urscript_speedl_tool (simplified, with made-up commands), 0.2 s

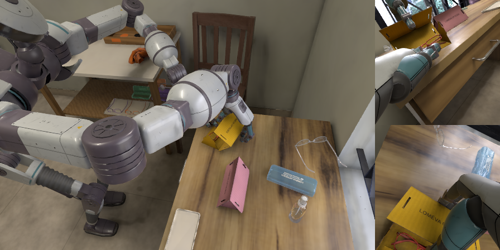R 108 723 676, -32 92 21, 77 38 -51, 96, tips 22 1 155, 29 113 158, 6 121 155. L -47 842 832, 5 94 -34, -66 29 70, 35, tips 73 -128 91, 37 -178 119, 6 -190 126. Base. Camera 1548, -7 71 70, 100 10 0

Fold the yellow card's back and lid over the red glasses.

right: speedl(in_tool([0.001, -0.008, -0.015, 0.00, 0.00, 0.00]), a=5)
right: rq_move(44)
right: set_thumb([0.000, -0.005, 0.000])
right: set_index([0.000, 0.000, 0.000])
right: set_middle([0.000, 0.006, 0.000])
left: speedl(in_tool([0.000, 0.000, 0.000, 0.00, 0.00, 0.00]), a=5)
left: rq_move(212)
left: set_thumb([0.000, 0.000, 0.000])
left: set_index([0.000, 0.000, 0.000])
left: set_middle([0.000, 0.000, 0.000])
set_base([0.000, 0.000, 0.00])
